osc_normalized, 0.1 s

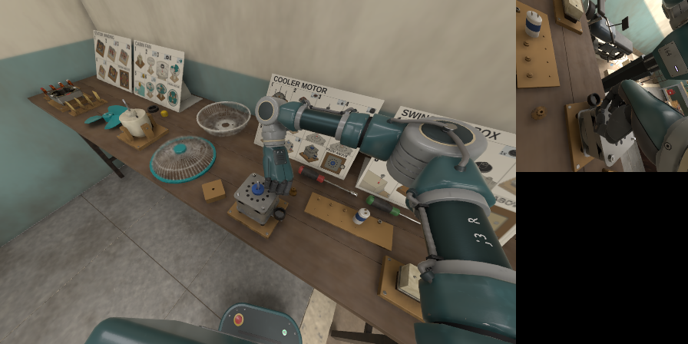R 448 24 115, -6 13 -99, -88 -48 -1, 3, tips 17 33 106, 18 57 108, 6 43 74, -10 40 66, -22 39 59. Base. Camera 130 15 561, 63 13 -76, 20 -98 0

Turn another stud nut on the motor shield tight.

[0.005, 0.000, 0.000, -0.017, 0.039, -0.322, 1.00, 0.000, 0.028, -0.013, 0.000, -0.029, -0.018, 0.000, 0.000, -0.012, 0.000, -0.001, -0.017, 0.005, 0.000, -0.019, 0.000, 0.000, 0.000]
